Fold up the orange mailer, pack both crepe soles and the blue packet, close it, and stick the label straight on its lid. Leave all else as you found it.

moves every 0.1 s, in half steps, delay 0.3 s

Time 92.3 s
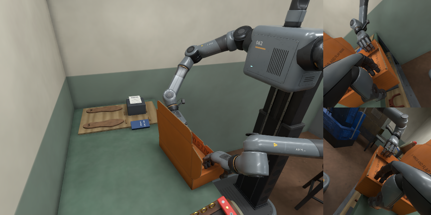C529 R531655445506599488540486410049t516515623i526579625m506581625r485579621e552565537 L562653385493599514550516415048t517485624i526421625m506420625r485421621e662592357

R486500524514500507500i500498500m500497500 L512500472486500493500i500502500
R485500530r500497500 L515498470491500496500m500505499
R481500533i499493500m500492499r501494499 L516500468i499507500r501506500
R483500530i499489500m500488498r501491499 L513500470i499511499m500513498r501509500
R484502523i499487500m500485498r501488499 L507502477i499513499m500515497r501512500
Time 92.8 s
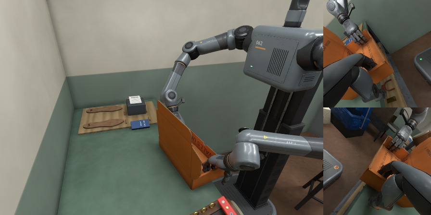C529 R528656449498600505544506410054t516515623i527585624m506586626r484584621e547558531 L564656380503600496548495412054t517485624i527415625m506414626r484415621e657590354

R480502521502504501500i499486499m500484497r501487499 L489502486496500498500i499514499m500516497r501513499
R470502523502508501500i499486499m500485497r501487498 L470502492496502498500i499513499m500515497r501512499
R462502528502510501500i499487499m500486497r501487498 L456502494499504497500i499513499m500515497r501512498
R456502529502510501500i499488499m500487497 L448502496498506499500
R454502533502510501500m500487497r501489499 L445500495498506499500i499511499m500513497r501511498
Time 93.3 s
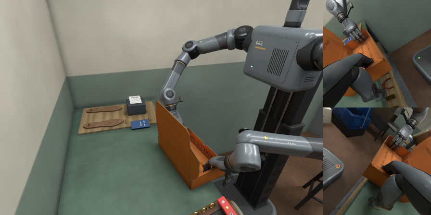C529 R526656453498600506543506410051t516515623i527582625m506582625r484582621e547557532 L563656378503600495546494412050t517485624i527419625m506418625r484418621e657589353

R453502535502510501500i499489499 L446500495498504499500i499511499m500513497
R453502535502510501500i499489499r501489498 L446500495498504499500
R456504534501510503500m500488497 L448502492498506499500i499511498m500513497
R461504534501510503500 L453502490497504501500r501510499
R465504529502510501500 L462502492497502501500
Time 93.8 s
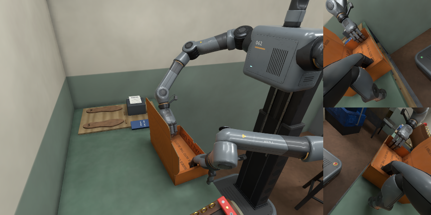C529 R516656457499600506537506407048t516515623i526579625m506579625r485579621e548558533 L547656381504600495540494408047t517485624i526421625m506421625r485421621e640590355

R479506516 L477506497
R493508501r501490499 L487508503
R497490487502502501500 L489490508498500499500i499508499
R496466480503500499500r500494500 L485466513500500496500i500505500m500507498r500505499
R491442482504500496500i500498499m500496498r500498500 L482442509499500493500i500502501m500504499r500502500
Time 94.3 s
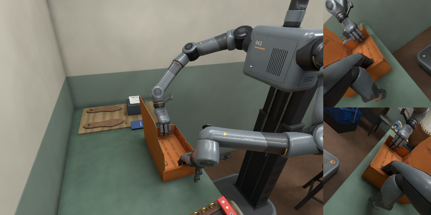C529 R509657459499600507532507405044t516515623i526574625m506575624r485575620e548560531 L536657384503600494536493407042t517485624i526426624m506426624r485425621e626590360

R487426491505498494500i500501500m500500499r500503500 L484426501500502491500i500496501m500500499r500496501
R485430504505498494500i501507501m500507502r499508501 L490430488499504493500i501493501m500494502r499493501
R486448515504498496500i501508501m500509502r499508501 L497448479500502496500i501492500m500491502r499493501
R489480517502498496500i501507501m500508503 L502480479502500496500m500492502
R493508514m500504501 L504508484
